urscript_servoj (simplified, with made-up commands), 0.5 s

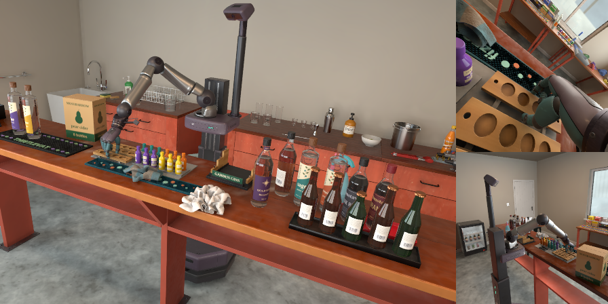R joints 59 59 42 87 -46 15 0, 608 -253 28, 0 0 -100, 100 -3 0, 28, tips 15 17 124, 15 77 126, 6 44 73, -10 40 65, -21 39 58. Torso joints 857. Base. Camera 1826 819 674, -88 -32 -35, -37 92 9
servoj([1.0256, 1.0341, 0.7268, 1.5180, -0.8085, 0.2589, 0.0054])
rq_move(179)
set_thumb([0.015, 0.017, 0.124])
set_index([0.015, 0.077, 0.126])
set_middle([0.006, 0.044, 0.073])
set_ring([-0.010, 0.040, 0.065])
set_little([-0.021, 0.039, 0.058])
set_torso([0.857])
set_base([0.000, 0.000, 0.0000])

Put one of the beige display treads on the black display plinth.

servoj([1.0773, 0.8784, 0.8451, 1.5648, -0.7311, 0.3885, 0.0058])
rq_move(221)
set_thumb([0.016, 0.039, 0.119])
set_index([0.017, 0.056, 0.121])
set_middle([0.006, 0.044, 0.067])
set_ring([-0.010, 0.040, 0.059])
set_little([-0.021, 0.039, 0.054])
